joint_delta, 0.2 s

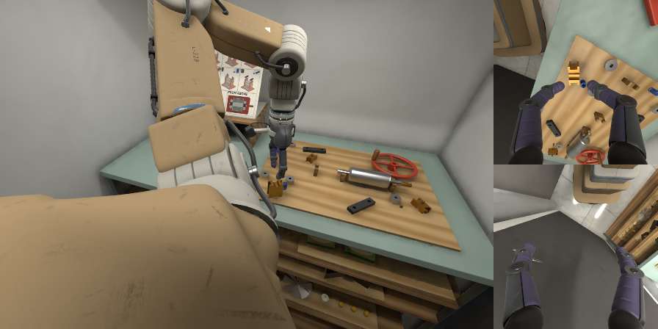R joints 161 17 -127 96 -77 61 65, 347 -216 298, 0 0 -100, 0 100 0, 126, tips 0 -74 146, 0 74 147. L joints 20 127 -29 119 -64 26 20, 210 552 108, 0 1 -100, 1 100 1, 36, tips 0 26 146, 0 -26 147. Torso joints 395. Base. Head 80 36. Camera 46 88 480, 14 79 -59, 99 -17 0

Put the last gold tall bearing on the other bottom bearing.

L501493497507504495502500t500500500i500500500 B500500500
